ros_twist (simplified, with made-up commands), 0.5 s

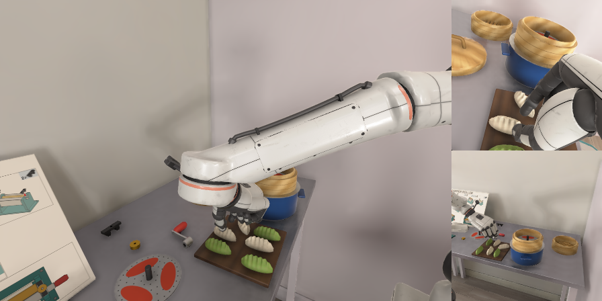R 555 194 81, 32 -12 -94, 2 -99 13, 5, tips 22 47 177, 22 86 179, 9 62 105, -14 57 93, -30 55 84. Base. Camera 228 555 428, 65 -70 -29, -73 -68 0

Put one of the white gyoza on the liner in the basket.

twist: {linear: {x: 0.039, y: -0.027, z: -0.050}, angular: {x: 0.01, y: 0.01, z: 0.02}}
gripper: {position: 0.006}
thumb: {thumb_x: 0.000, thumb_y: 0.000, thumb_z: 0.000}
index: {index_x: 0.000, index_y: 0.000, index_z: 0.000}
middle: {middle_x: 0.000, middle_y: 0.000, middle_z: 0.000}
ring: {ring_x: 0.000, ring_y: 0.000, ring_z: 0.000}
little: {little_x: 0.000, little_y: 0.000, little_z: 0.000}
cmd_vel: {linear: {x: 0.000, y: 0.000}, angular: {z: 0.000}}
